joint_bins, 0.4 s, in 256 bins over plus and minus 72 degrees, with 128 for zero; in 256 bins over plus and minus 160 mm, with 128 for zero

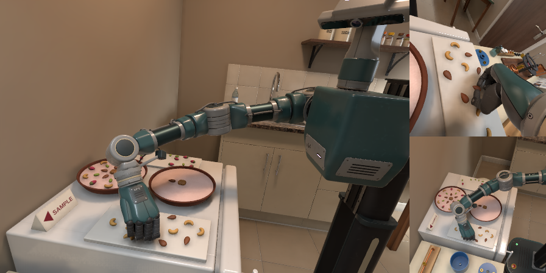R joints 78 -7 -92 42 119 -81 -93, 523 179 9, 0 -1 -100, -73 68 -1, 2, tips 18 33 106, 18 58 107, 6 43 71, -10 41 63, -21 39 57. Torso joints 682. Base. Camera 369 580 432, 8 -94 -33, -99 -11 9

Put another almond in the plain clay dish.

134 147 126 157 132 135 141 0 128 128 128 128 127 128 128 128 125 129 129 126 128 129 126 128 128 128 128
